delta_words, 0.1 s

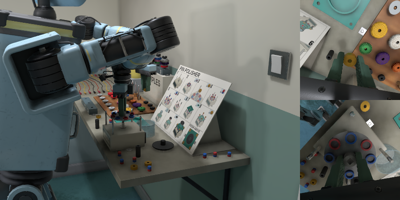R -106 397 1241, -1 100 0, 15 0 99, 23. L -17 382 1583, 1 100 0, -62 1 78, 24. Base. Camera 529, 0 27 96, 100 -1 0

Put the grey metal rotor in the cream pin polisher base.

R down 11 near 1 close 4 L right 0 close 6 B500500500
